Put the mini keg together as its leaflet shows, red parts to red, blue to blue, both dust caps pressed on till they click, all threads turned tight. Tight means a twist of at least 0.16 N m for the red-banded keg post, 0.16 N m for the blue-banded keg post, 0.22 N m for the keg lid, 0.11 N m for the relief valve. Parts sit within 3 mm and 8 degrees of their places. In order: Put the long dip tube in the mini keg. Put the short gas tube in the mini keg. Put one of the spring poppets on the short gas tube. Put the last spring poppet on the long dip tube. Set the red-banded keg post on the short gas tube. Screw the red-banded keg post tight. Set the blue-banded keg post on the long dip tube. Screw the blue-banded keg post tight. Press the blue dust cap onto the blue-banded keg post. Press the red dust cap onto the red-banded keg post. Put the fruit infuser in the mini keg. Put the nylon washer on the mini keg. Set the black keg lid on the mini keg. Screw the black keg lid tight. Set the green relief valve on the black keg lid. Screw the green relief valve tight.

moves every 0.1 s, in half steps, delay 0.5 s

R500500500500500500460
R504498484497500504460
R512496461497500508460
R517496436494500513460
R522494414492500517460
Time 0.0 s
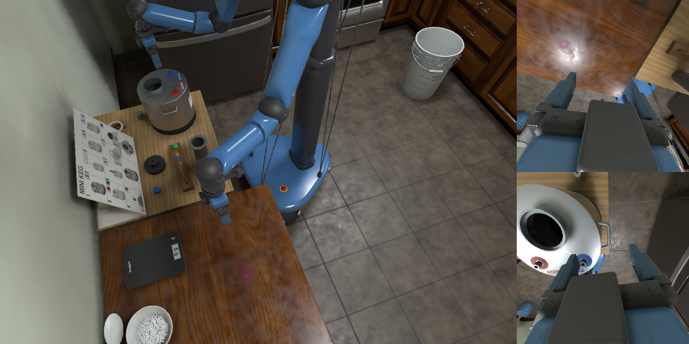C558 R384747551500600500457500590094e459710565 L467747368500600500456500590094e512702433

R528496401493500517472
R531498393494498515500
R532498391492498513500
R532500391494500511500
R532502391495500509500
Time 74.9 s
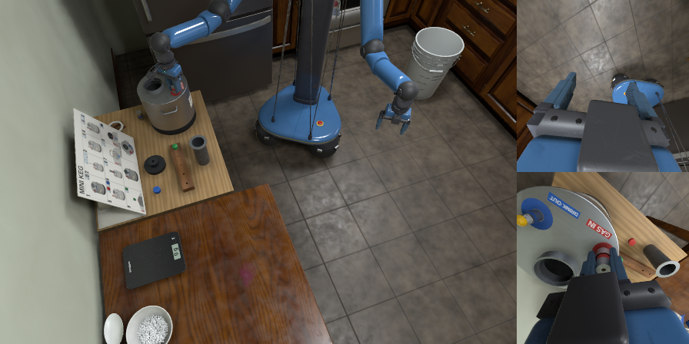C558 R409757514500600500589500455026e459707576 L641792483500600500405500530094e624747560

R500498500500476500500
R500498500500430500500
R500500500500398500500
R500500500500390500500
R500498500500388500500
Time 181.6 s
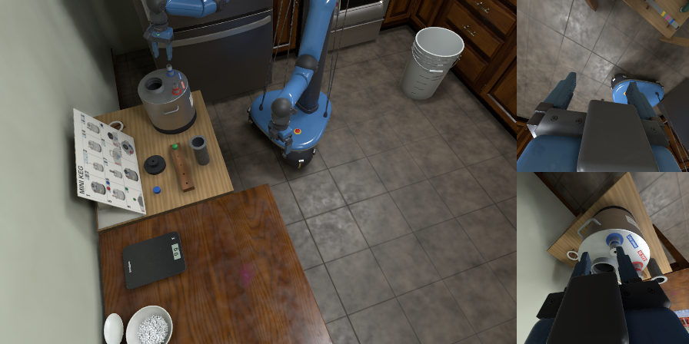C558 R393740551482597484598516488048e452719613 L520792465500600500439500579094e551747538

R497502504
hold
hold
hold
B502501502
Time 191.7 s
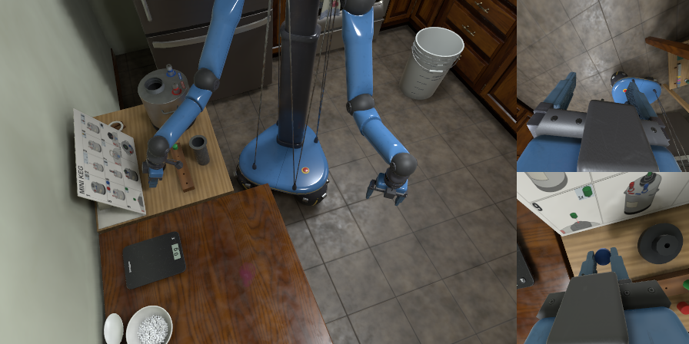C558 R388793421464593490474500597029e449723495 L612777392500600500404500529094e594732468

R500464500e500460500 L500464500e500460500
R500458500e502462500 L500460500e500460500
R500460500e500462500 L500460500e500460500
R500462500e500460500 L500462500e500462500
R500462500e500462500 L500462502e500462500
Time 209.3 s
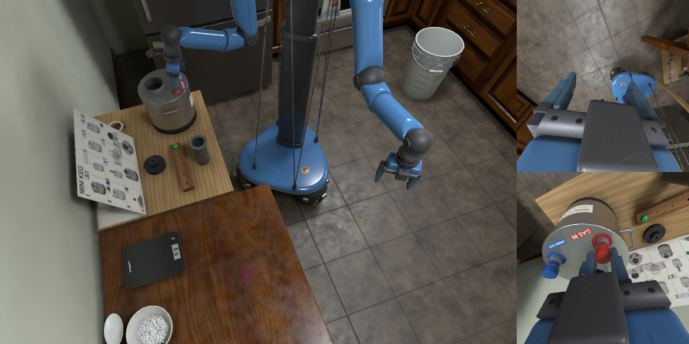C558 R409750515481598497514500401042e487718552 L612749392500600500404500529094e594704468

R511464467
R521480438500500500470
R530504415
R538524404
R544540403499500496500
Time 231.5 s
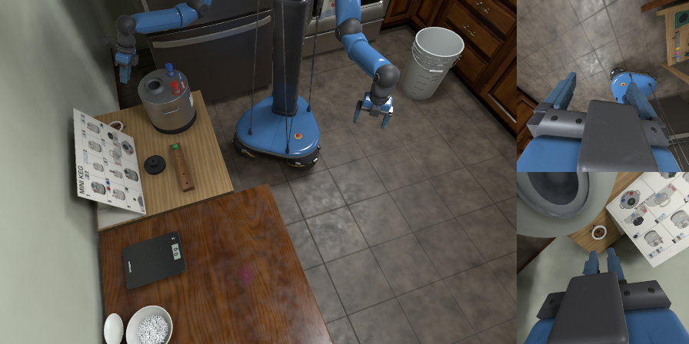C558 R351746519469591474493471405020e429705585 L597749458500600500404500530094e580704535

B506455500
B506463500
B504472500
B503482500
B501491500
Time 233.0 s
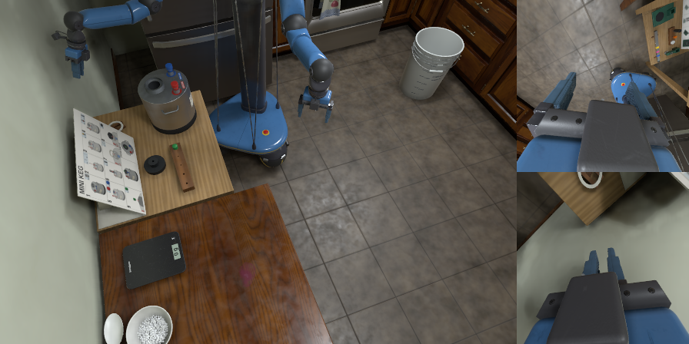C558 R305746526469591474494471405020e383705592 L552749466500600500404500529094e534704543

R500508500e500508500 L500508500e500508500
R500520500e500522500 L498518500e500522500
R498532500e500534500 L498530502e500534500
R498540500e500540500 L500540500e500540500
R500548500e500542500 L502550500e500542502
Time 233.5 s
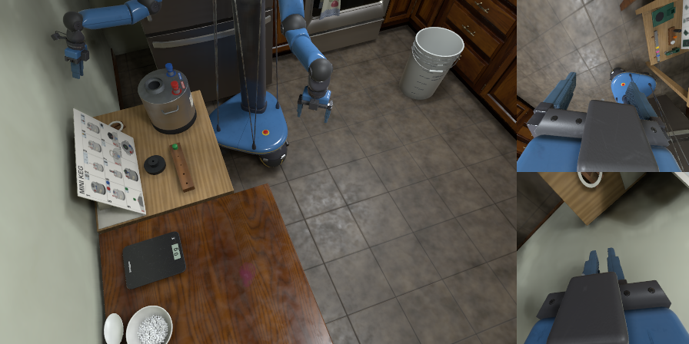C558 R305746526469591474494471405020e383705592 L551750466500600500404500529094e534704543

R502550500e502542502 L502550500e500542502
R502544500e502542500 L500544500e500540500
R500538502e500540500 L500540500e500540500
R500538502e500540500 L500538502e500540500
R500540500e500540500 L500540502e500540502
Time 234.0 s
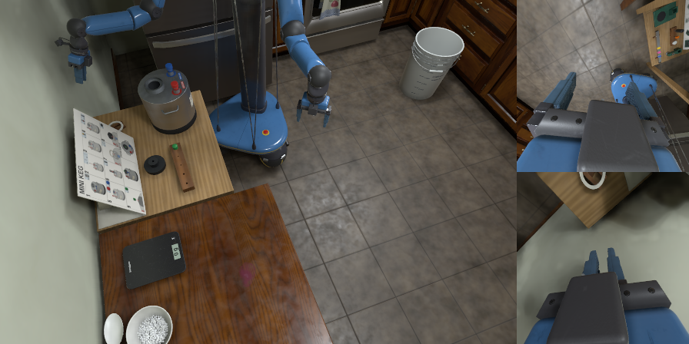C558 R304756526469592474493471405020e383714592 L551759466500600500404500529094e534713543

R500538500e500540500 L500538500e500540500
R500538500e500540500 L500538500e500540500
R500540500e500540500 L500538500e500540500
R500540500e500540500 L500540500e500540500
R500538500e500540500 L500538500e500540500
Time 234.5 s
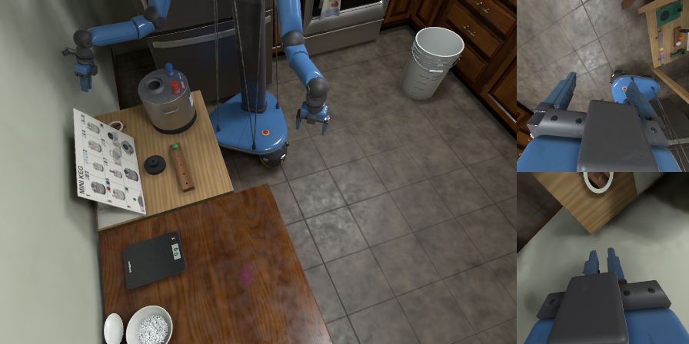C558 R305768526469591474494471405020e383725592 L551771466500600500404500529094e534724543

R500538500e500540500 L500538500e500540500
R500538500e500540500 L500538500e500540500
R500540500e500540500 L500540500e500540500
R500538500e500540500 L500538500e500540500
R500532502e500540500 L500532500e500540500
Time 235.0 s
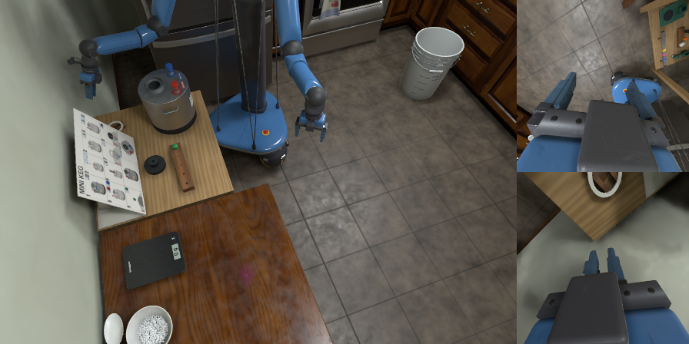C558 R305779526469591474494471405020e383736592 L551782466500600500404500529094e534735543

R500522502e498536500 L500522502e500536498
R500510500e498520500 L500510502e500520500
hold
L502500500
hold
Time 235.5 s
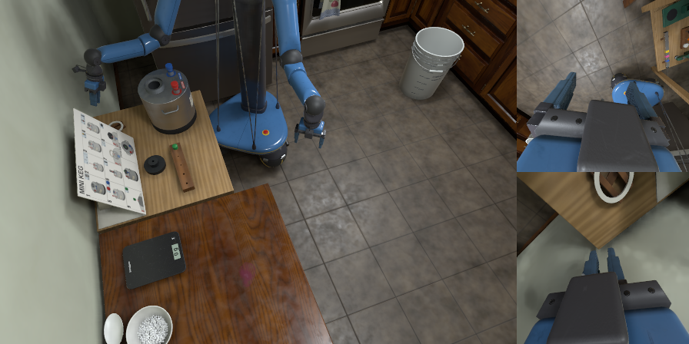C558 R305789526469591474494471405020e383748592 L551793466500600500404500529094e534746543

L500502500
hold
R507504497501510492500
R516510490505522480500
R525518479506538473500
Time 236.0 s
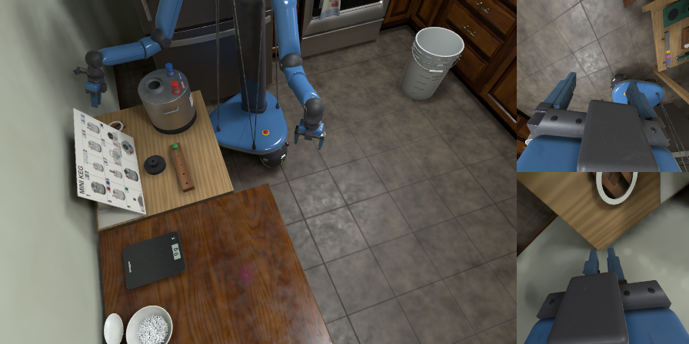C558 R305791526469591474494471405020e383750592 L551794466500600500404500529094e534749543

R534526473507554469500
R544530460509560469500
R554532447508562471500
R554528445509556477500
R547524452511544481500
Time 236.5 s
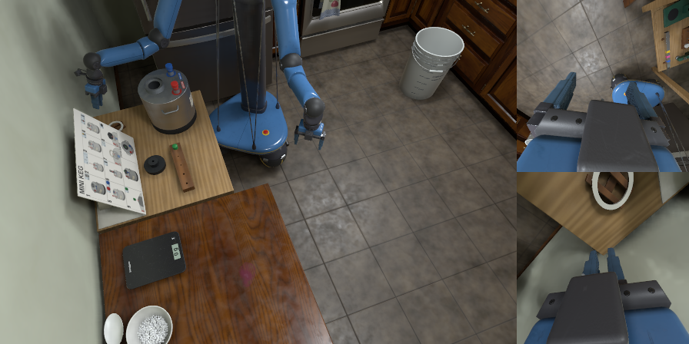C558 R308793524477595481474475407020e380747588 L551794466500600500404500529094e534749543

R533524464508530485500
R521524479505518491500
R512518490503510496500
hold
hold
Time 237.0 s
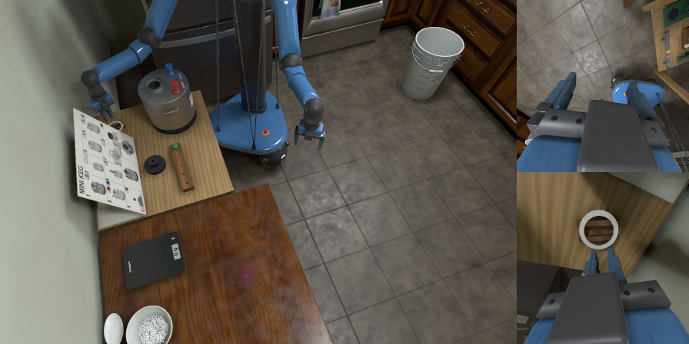C558 R321801511496600497426495432020e376734572 L551794466500600500404500529094e534749543

hold
R500510500
R502518498
R502520498
R500516500
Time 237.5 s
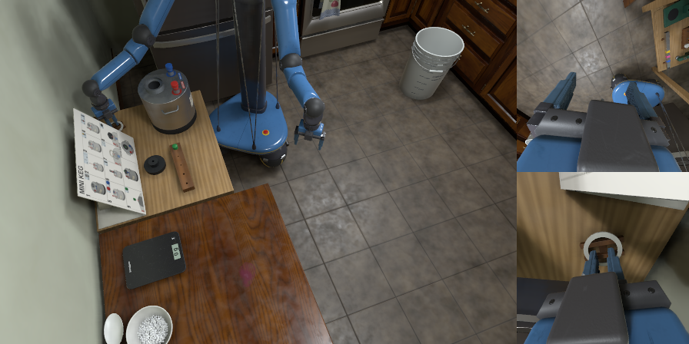C558 R324805508500600500420500440020e374729568 L551794466500600500404500529094e534749543

R500508500
hold
hold
R500500500500500498516
hold
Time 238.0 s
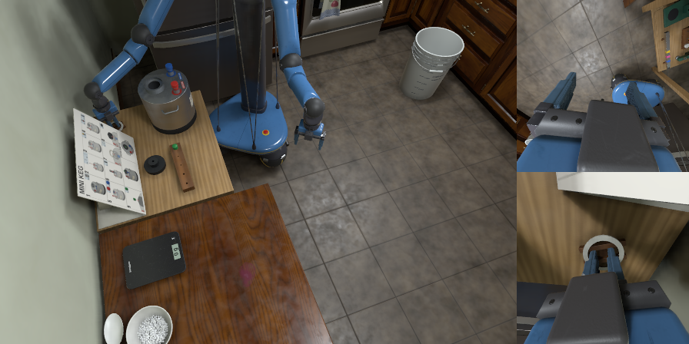C558 R324809507500600500420500440020e373726566 L551794466500600500404500529094e534749543

hold
hold
hold
hold
R498488502498500502500
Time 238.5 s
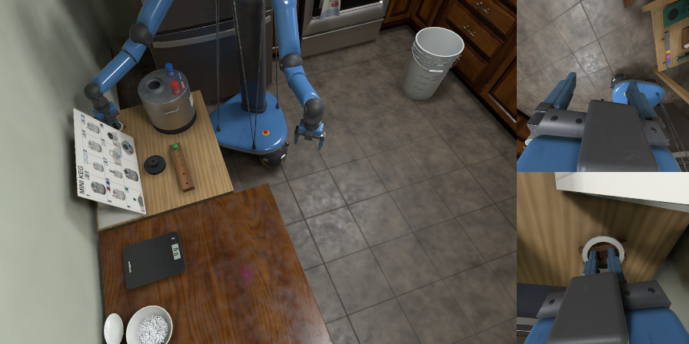C558 R324809507501600500420501440022e372725565 L551794466500600500404500529094e534749543

R495466503
R489446506493500503500
R480430511485500508500
R474418514480500509500
R472404510482500512500
R473392502484500512500
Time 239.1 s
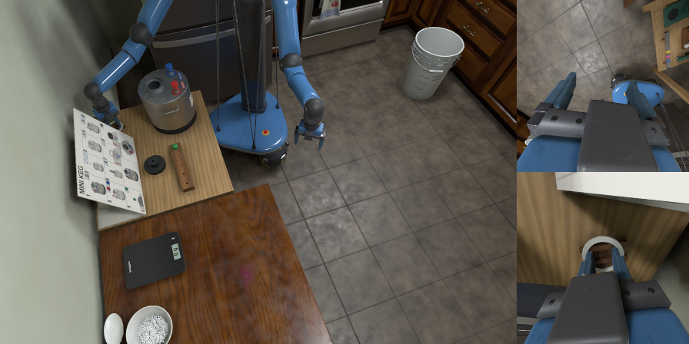C558 R324807507500600499420500440033e374729568 L551794466500600500404500529094e534749543

R479388491488500510500
R482388481492500511500
R486388474495500509500
R488390468495500509500
R490394460495500509500
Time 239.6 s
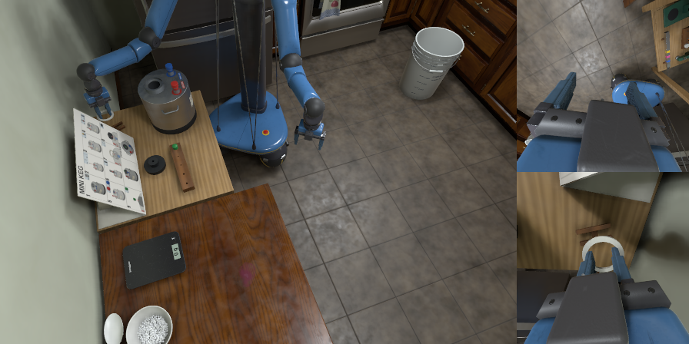C558 R318785510492599485421484441033e377738577 L551794466500600500404500529094e534749543

R490402458493500509500
R490416458491500509500
R490434460489500508500
R491458464489500506500
R494478475491500505500
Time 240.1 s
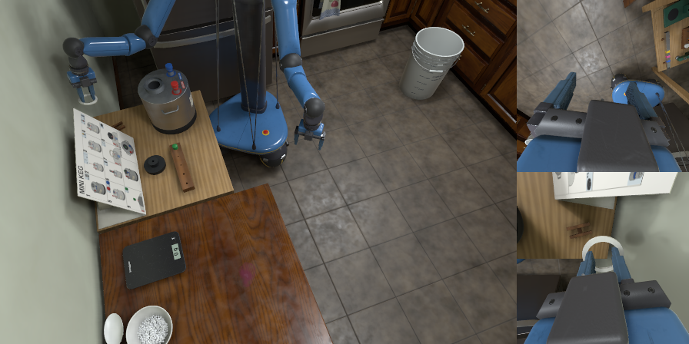C558 R314754503482596478423472442033e373729569 L551794466500600500404500529094e534749543

R496492487
hold
hold
hold
hold
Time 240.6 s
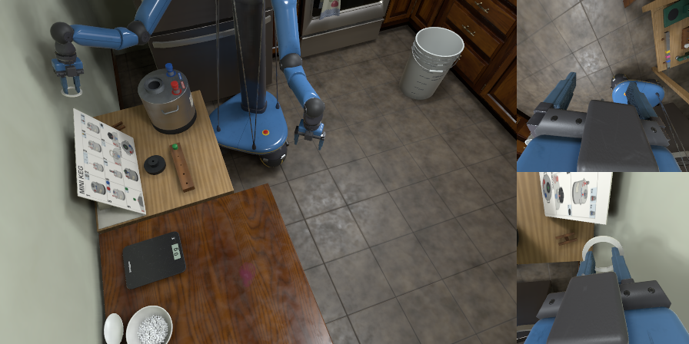C558 R311736492476592469425462445033e371721564 L551794466500600500404500529094e534749543

B501501500
B503509500
B507522500
B512535499
B516546499
B518553500
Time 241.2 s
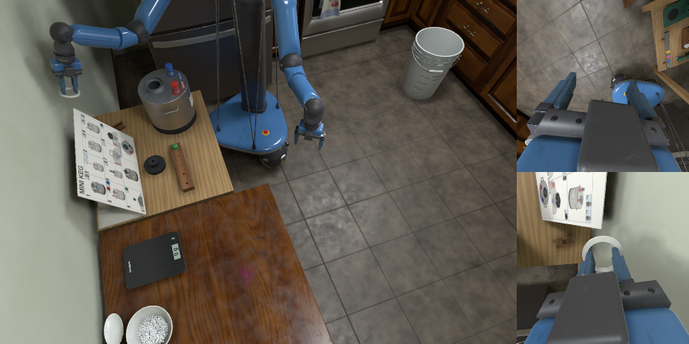C558 R311736491475591468426461446033e371721564 L551794466500600500404500529094e534749543

B519555500
B518554499
B517550499
B514541499
B511530500
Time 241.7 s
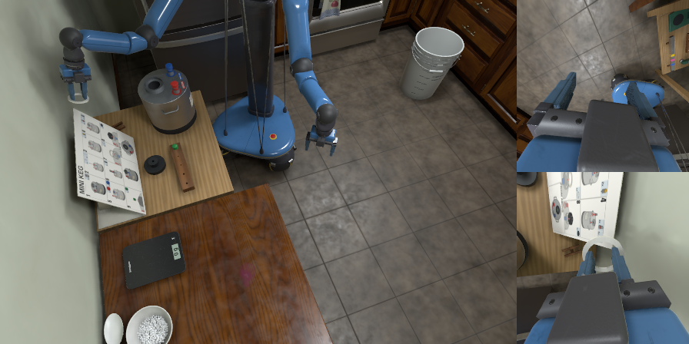C558 R328736479475591468426461446033e388721551 L568794453500600500404500529094e551749530

R495500503 B506518500
B503508500
B502504500
B505508500
B509514500
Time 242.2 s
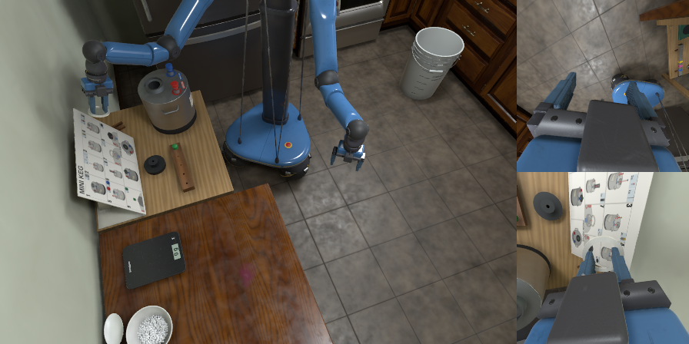C558 R350736463474591469426461446033e409721536 L590795437500600500405500530094e572749514

B513520501
B516525501
B519529500
B522533500
B524537500
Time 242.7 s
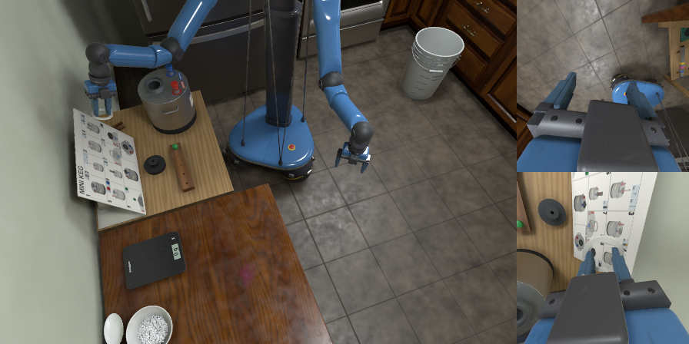C558 R352736461475591468425461446033e413721532 L592793434501600500405501530094e576749510

B526540500
B528543501
B530546501
B531548501
B532550500
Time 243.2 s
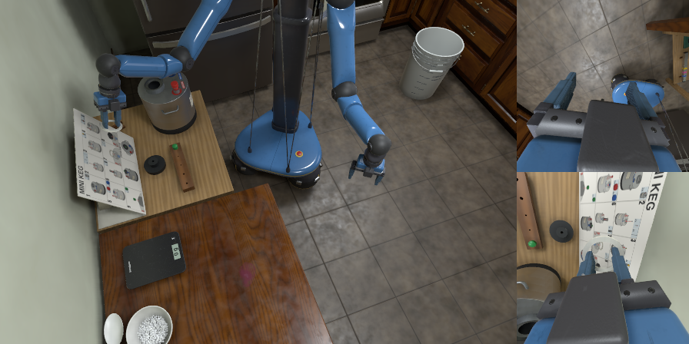C558 R366736444475591468426461446033e426721516 L606794418500600500404500530094e589749495

B533551500
B534551500
B534551501
B533551501
B532550501
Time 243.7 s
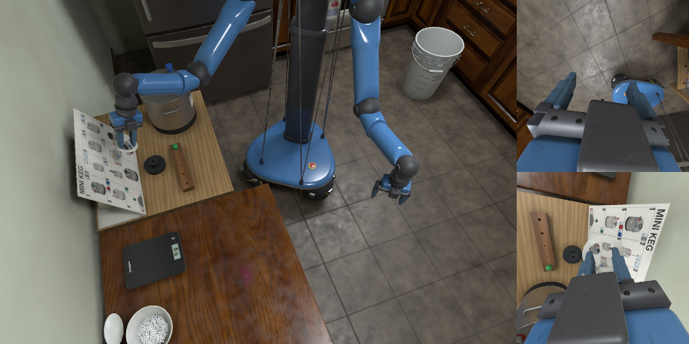C558 R387736420475591468426461446033e446721492 L627794394500600500404500529094e609749471

B531548501
B530546500
B528543500
B526540500
B524537501
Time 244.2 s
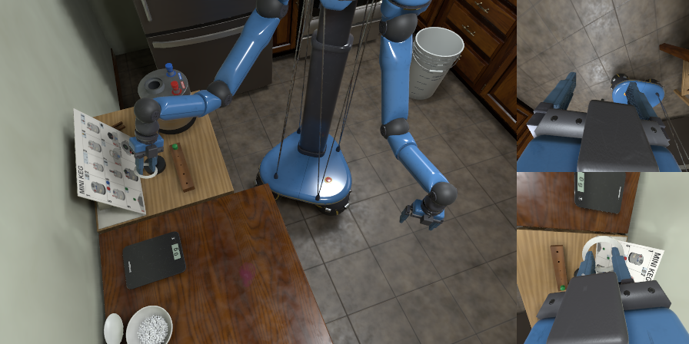C558 R408736393475591468426461445033e468721466 L649795368500600500404500529094e631749445

B522533501
B519528500
B516524500
B512519500
B509514500
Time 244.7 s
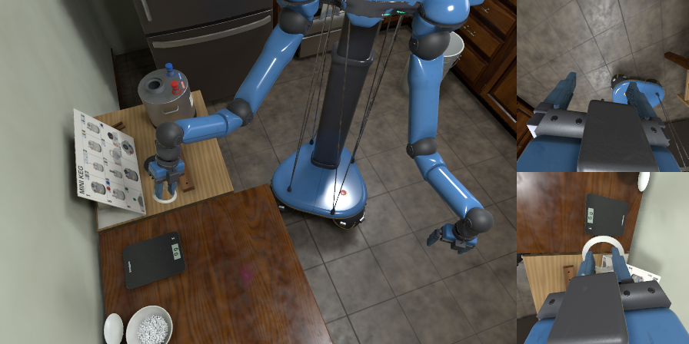C558 R427736372475591468426461445033e486721444 L667795347500600500404500529094e649749424

B506509500
hold
hold
hold
hold
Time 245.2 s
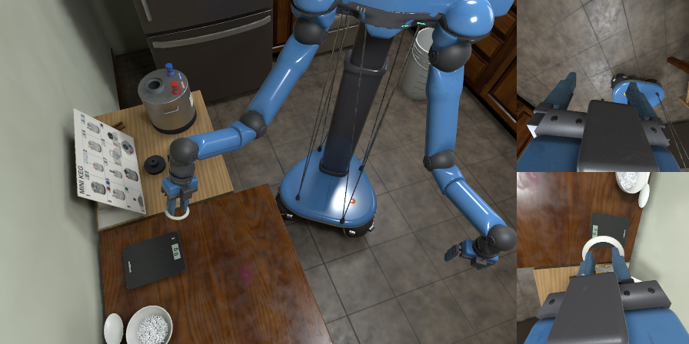C558 R436736360475591468426461445033e495721433 L676795336500600500404500529094e658749413

hold
hold
hold
hold
hold
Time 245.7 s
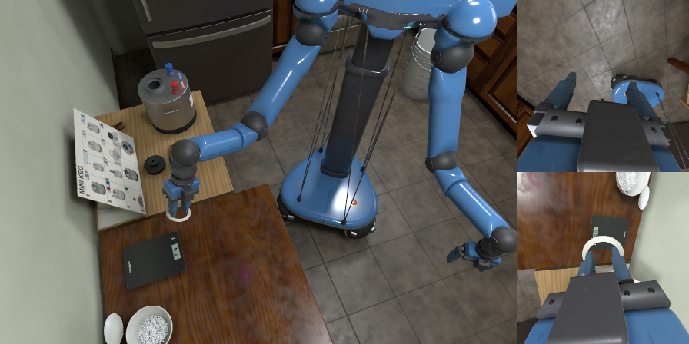C558 R436736360475591468426461445033e496721432 L677794335500600500404500529094e659749412

R488500525
R477502549498500498500
R465504572
R459506589500498498500
R454508598500498498500
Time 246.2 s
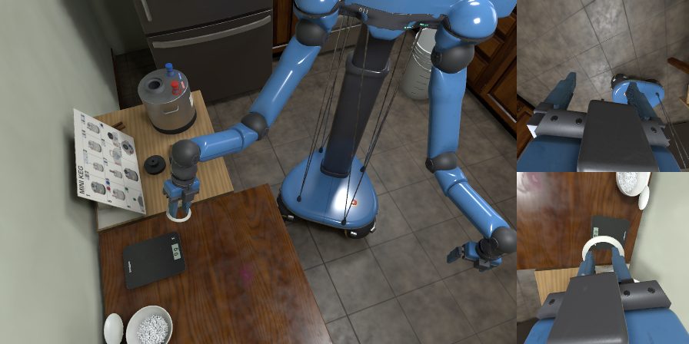C558 R437736360475591468426461445033e496721432 L677794335500600500404500529094e659749412

R451510602
R451508604500500498500
R451508604
R449508604502500500500
R449508604
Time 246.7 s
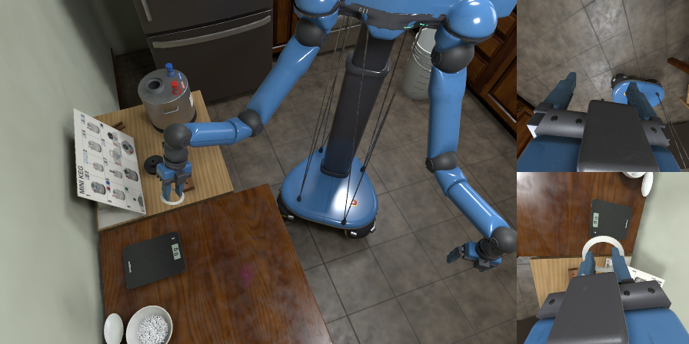C558 R427737380477592467426462445033e491728443 L677794335500600500404500529094e659749412

R449506604504502503500
R448506606
R450506606504500501500
R450506606506500501500
R452506606506502501500
